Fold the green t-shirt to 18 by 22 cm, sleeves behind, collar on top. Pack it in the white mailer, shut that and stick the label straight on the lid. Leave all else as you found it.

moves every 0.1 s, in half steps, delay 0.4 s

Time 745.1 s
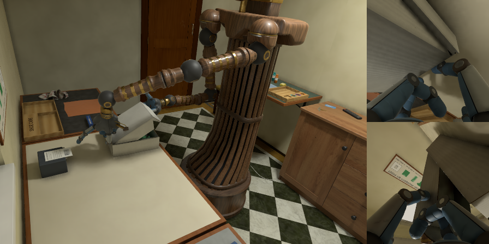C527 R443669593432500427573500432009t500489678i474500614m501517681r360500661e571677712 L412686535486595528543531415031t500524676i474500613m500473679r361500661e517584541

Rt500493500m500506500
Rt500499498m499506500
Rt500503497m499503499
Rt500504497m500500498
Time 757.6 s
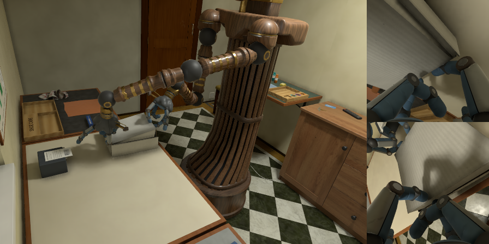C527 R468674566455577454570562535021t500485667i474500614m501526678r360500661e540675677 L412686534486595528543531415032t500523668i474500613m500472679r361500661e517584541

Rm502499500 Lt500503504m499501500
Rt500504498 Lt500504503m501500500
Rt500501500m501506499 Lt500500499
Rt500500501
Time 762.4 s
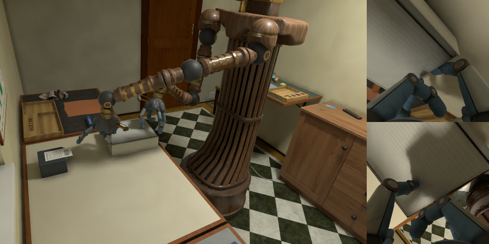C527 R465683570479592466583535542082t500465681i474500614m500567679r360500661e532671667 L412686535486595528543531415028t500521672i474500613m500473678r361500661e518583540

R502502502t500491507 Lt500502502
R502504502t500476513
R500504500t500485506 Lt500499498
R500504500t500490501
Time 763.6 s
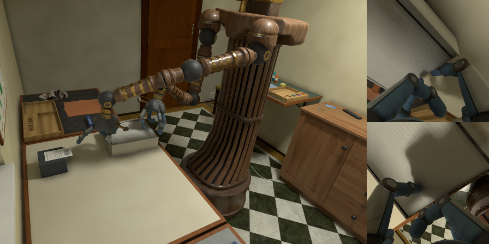C527 R465685570479592465583535543078t500469676i474500614m500567679r360500661e533672668 L412686535486595528543531415028t500520673i474500613m500473678r361500661e518584540

Rt500507502
Rt500506501
Rt500503500 Lt500500501
Rt500499497 Lt500501502
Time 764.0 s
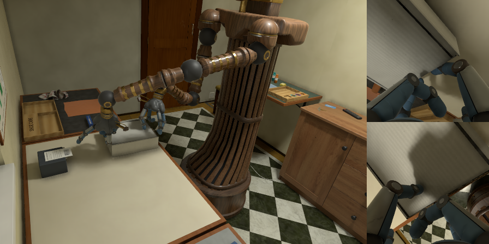C527 R465684570478591465583536542074t500473679i474500614m500567679r360500661e533672668 L412686535486595528543531415028t500520673i474500613m500473678r361500661e517584540

Rt500492499 Lt500502502
R504506501503500496500t500492499 L502492500
R504500503t500492498 L498478498t500499498
R500494502t500495498 L495470495t500498497
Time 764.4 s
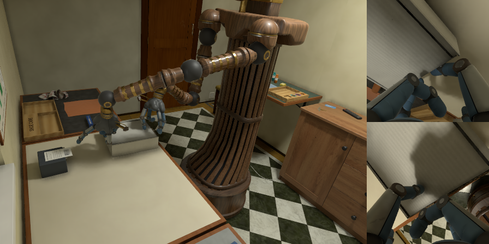C527 R465683570478591465583536542073t500475681i474500614m500567679r360500661e533672668 L412686535486595528543531415028t500521673i474500613m500473678r361500661e517584541

R500488502t500501499 L495470493496504501500t500498498
R502482502t500505501 L495474493493510505500
R502478502t500506501 L494478491488516508500t500500501
R500476502t500504501 L494482491484520511500t500501502
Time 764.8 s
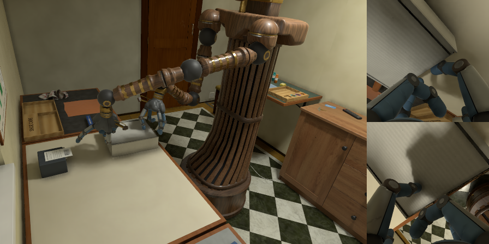C527 R465684570479592466584535542081t500466678i474500614m500567679r360500661e533672667 L411683533486595528543531415028t500520672i474500613m500473678r361500661e517583541

R500476502 L494484491481522513500t500502503
R500476502 L494486491481524515500t500502502
R499478504 L494486491481526515500t500499498e507488483
R499480506498500500500 L494486491479526514500e509488483
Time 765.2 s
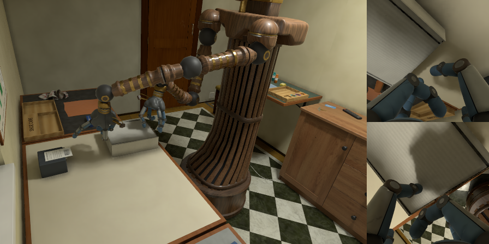C527 R465680570479592466584534542075t500472679i474500614m500567679r360500661e531671666 L409679531484596521531525408028t500520673i474500613m500473678r361500661e517578540

R499482508498500502500 L496490491479524514500e509488483
R498484510498498502500 L495490493481524515500e507486487
R498484510496498501500 L495492495481526515500t500501501e506488489
R496484511 L495494493479526514500t500501502
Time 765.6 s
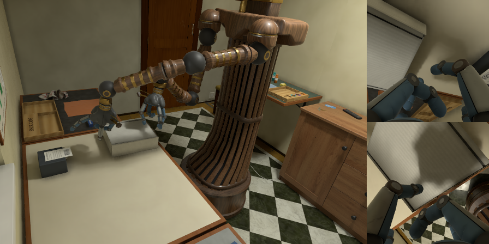C527 R465675570480592465584535542075t500472679i474500614m500567679r360500661e530670664 L406676528477597511510513401028t500520672i474500613m500473678r361500661e520571534

R493484513496500501500 L495494493479524512500t500502503
R493482515 L494494491481524513500e509506487
R495484517496498501500 L494496489481526515500t500499498e512514482
R493484515 L492498486479524514500e513510486
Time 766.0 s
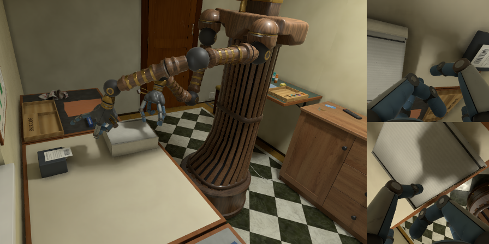C527 R464672572479591463583536542075t500472679i474500614m500567679r360500661e530670664 L404675525467595501490498401028t500521673i474500613m500473678r361500661e523566530

R493484517498498502500 L490498488477522512500e508514491
R492484519496498501500 L488500486475520512500e503516494
R492486523 L487504485473518511500t500500501e500516500
R490486522496500501500e494500497 L487504485471518513500t500501502e500520502
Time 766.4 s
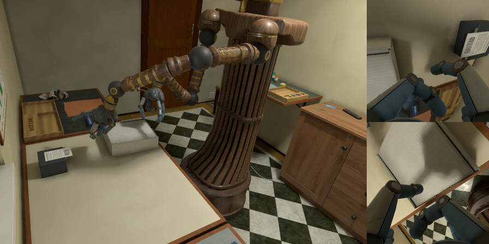C527 R462668575479589460582538542075t500472679i474500614m500567679r360500661e530670666 L402675522458590494472481406028t500520673i474500613m500473678r361500661e526564526

R490488522e497500507 L487504483471518513500t500502502e500524500
R489488524496498501500e496498511 L485508481471518511500e500530502
R488490528 L483510481471516511500t500499498e499538504
R488492528496498501500 L483512481471516513500t500498498e502546500
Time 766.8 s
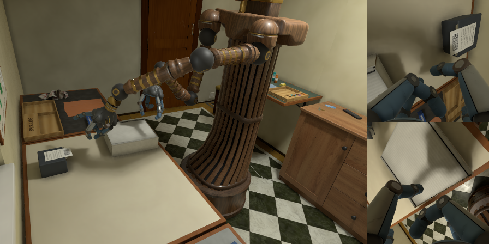C527 R460665579478588458582540542075t500472679i474500614m500567679r360500661e529671667 L399675518449584484461460417028t500520673i474500613m500473678r361500661e527566525

R487490528 L484512479471518513500e507554497
R486490530498500502500 L483514474471518513500e504560501
R488492530496500501500 L481516474471516513500t500501501
R488496530 L484518479473516511500t500502502
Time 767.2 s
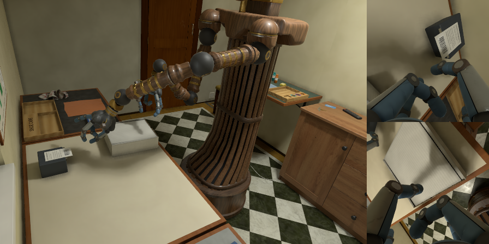C527 R457663584478586455581542541075t500472679i474500614m500567679r360500661e529672670 L394677513439575474455441433028t500520672i474500613m500473678r361500661e528572524

R487496528498498500500 L483514481475516512500t500502502
R489496526498498502500 L486514479478512510500
R492496523498500502500 L489514484480510508500t500498498
R493496517498500500500 L492510488484508507500
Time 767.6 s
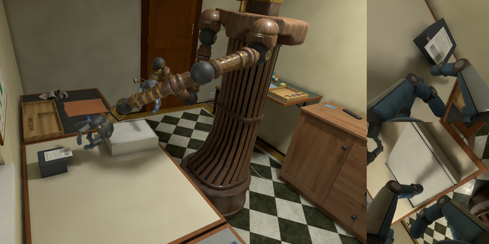C527 R454661590477585453580544541075t500472679i474500614m500567679r360500661e529672673 L390681507430564469452425454028t500521673i474500613m500473678r361500661e529582525

R493498513498500500500 L494506491489506506500
R496500509 L497504493493504505500
Lt500501501
Lt500502502
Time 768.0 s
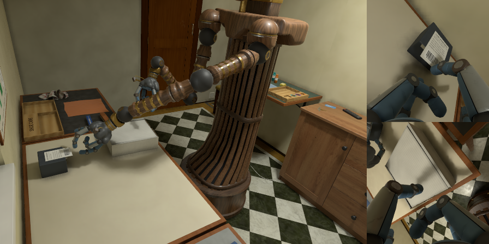C527 R452661595478584451580545541075t500472679i474500614m500567679r360500661e528673675 L386684503424555466454417469027t500520672i474500613m500473678r361500661e530591526

Lt500502503
hold
Lt500499498
hold
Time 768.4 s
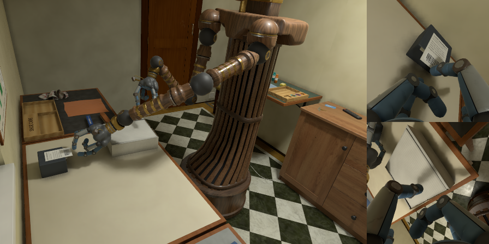C527 R451661596478584451580545540075t500472679i474500614m500567679r360500661e528673676 L386684502422553466455415473028t500520673i474500613m500473678r361500661e531594526

L500496502
hold
R502498502 L500498502t500500501
Lt500501502
Lt500502502
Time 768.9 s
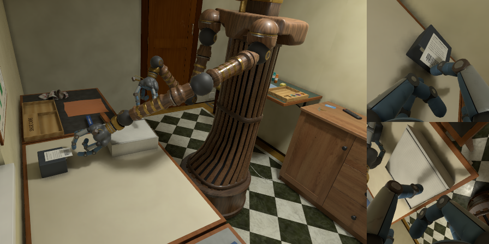C527 R451661596478584451580545540075t500472679i474500614m500567679r360500661e528673676 L385684502422553466455415472028t500520672i474500613m500473678r361500661e531594527

hold
L500496500t500499498
L496498499t500498498
L491498496498502500500
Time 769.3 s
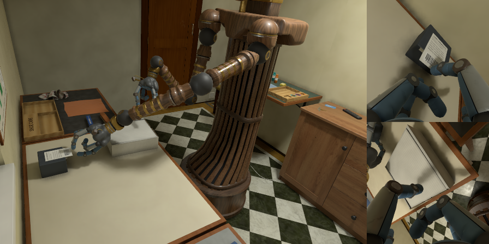C527 R451661596478584451580545540075t500472679i474500614m500567679r360500661e528673676 L385684502422553466455415472029t500521674i474500613m500473678r361500661e530594527

L489500494
L487498495t500501501
L488498498t500501502
L489498496t500502502
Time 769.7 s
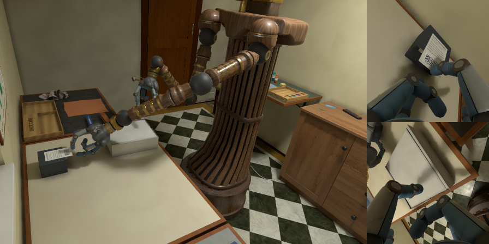C527 R451661596478584451580545540075t500472679i474500614m500567679r360500661e528673676 L384685501422553466454415473027t500520672i474500613m500473678r361500661e529594528

L489500496
L491498496t500499498
L494498499t500498498
hold
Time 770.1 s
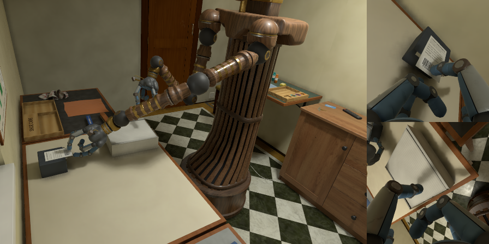C527 R451661596478584451580545540075t500472679i474500614m500567679r360500661e528673676 L380685500422553466454415473029t500521674i474500613m500473678r361500661e526596533

L504498501
Lt500501501
Lt500502502
Lt500502502
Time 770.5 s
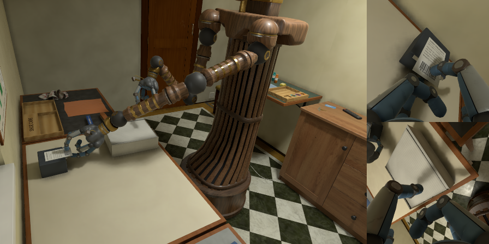C527 R451661596478584451580545540075t500472679i474500614m500567679r360500661e528673676 L378685499422553466454415474027t500520672i474500613m500473678r361500661e524597536

hold
L506498503t500498498
L507498503
hold
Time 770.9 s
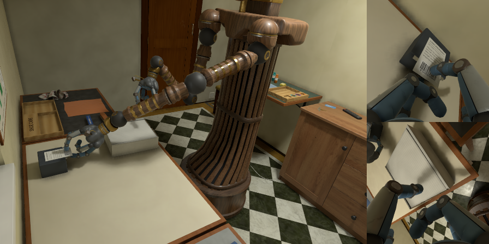C527 R451661596478584451580545540075t500472679i474500614m500567679r360500661e528673676 L378685499422553466454415473029t500521674i474500613m500473678r361500661e524597536

hold
Lt500501501
Lt500502502
Lt500494504m500506500
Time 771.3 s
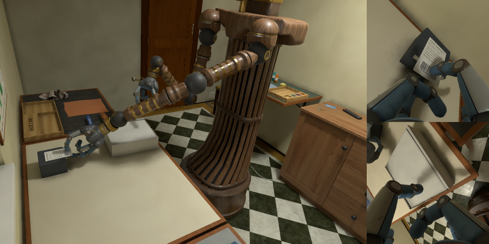C527 R451661596478584451580545540075t500472679i474500614m500567679r360500661e528673676 L378685499422553466454415473027t500519672i474500613m500473678r361500661e524597535

Lt500495503
Lt500493502m500506500
Lt500489498m500506500
Lt500489498m500506500
Lt500491498m500506500
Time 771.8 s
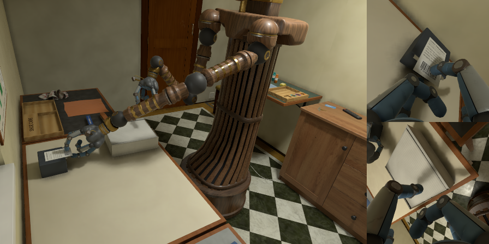C527 R451661596478584451580545540075t500472679i474500614m500567679r360500661e528673676 L378685499422553466454415473023t500518675i474500613m500475679r361500661e524597535

Lt500489496m500506499
Lt500487494m500506499
Lt500484491m500506499
Lt500484489m500506499
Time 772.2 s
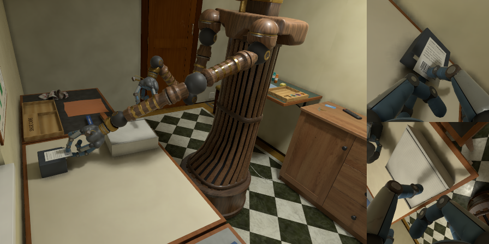C527 R451661596478584451580545540075t500472679i474500614m500567679r360500661e528673676 L378685499422552466454415474007t500508676i474500613m500482679r361500661e524597535

Lt500488492m500506499
L506508503500500498500t500493495m500506499
Lt500498497m500507498
L504508503t500502499m501509496
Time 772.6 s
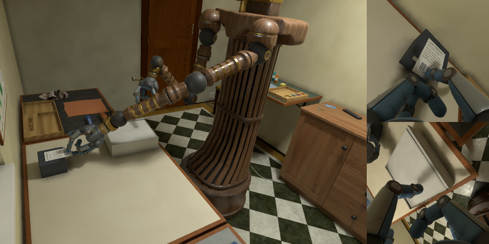C527 R451661596477584451580545540075t500472679i474500614m500567679r360500661e528673676 L378684498422552466455415474000t500503676i474500613m500486679r361500661e524596535

Lt500504500m501512494
Lt500502499m501513493
L504502503t500497497
L504498503
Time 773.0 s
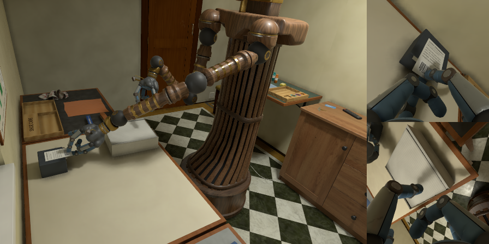C527 R451661596478584451580545540075t500472679i474500614m500567679r360500661e528673676 L378684499422552466454415474000t500504675i474500613m500488680r361500661e524596535

L504496503502500498500
L502494502t500494500m500501498
L502492502500500498500t500493500m499500499
L502492502500500498500t500494501m499500499
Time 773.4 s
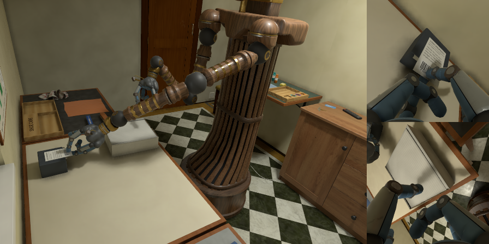C527 R451661596478584451580545540075t500472679i474500614m500567679r360500661e528673676 L378685499422553466454415474000t500507674i474500613m500491679r361500661e524596535

L504492503502500498500t500493498m498505496
L504492503502500498500t500495497m498510494
L504492503t500503500m498513493e490498510
L503492505500500498500e494504509
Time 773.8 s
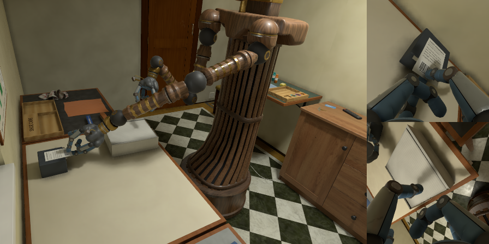C527 R451661596478584451580545540075t500472679i474500614m500567679r360500661e528673676 L378684499423554466453416473000t500503675i474500613m500487680r361500661e524594536

L503494505e496510509
Le496510511
hold
hold
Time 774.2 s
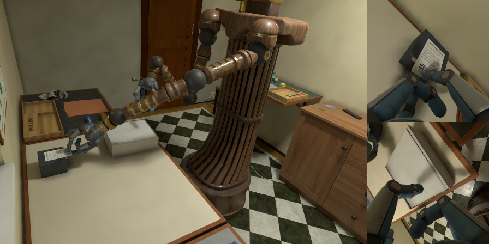C527 R451661596478584451580545540075t500472679i474500614m500567679r360500661e528673676 L378682498423555467452417472000t500503675i474500613m500487679r361500661e523593535

Lt500496496m500506496
Lm500511493
Lm500512492
Lt500492494m499512492
Lt500489492
